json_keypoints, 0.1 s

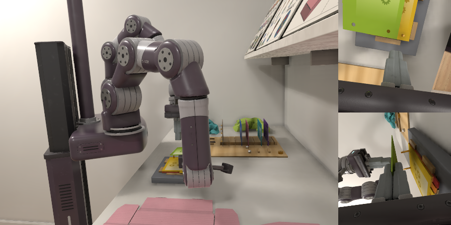R 266 -248 83, 26 96 -11, -4 -10 -99, 6. L 264 -84 100, -11 -23 -97, -91 42 0, 0. Base. Camera 13 -1036 356, 22 96 -16, 97 -24 -6
{"right": {"points": [234.4, -363.4, 96.1, 266.7, -247.1, 95.9, 265.7, -249.7, 70.5]}, "left": {"points": [277.6, -56.9, 215.9, 255.4, -80.2, 99.8, 273.5, -88.6, 99.8]}, "base": [0.0, 0.0, 0.000]}

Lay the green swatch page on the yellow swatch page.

{"right": {"points": [215.7, -352.3, 91.5, 246.7, -236.0, 88.4, 245.8, -238.0, 68.5]}, "left": {"points": [277.5, -56.7, 215.9, 255.3, -79.9, 99.9, 273.4, -88.4, 99.8]}, "base": [0.2, 0.0, 0.000]}
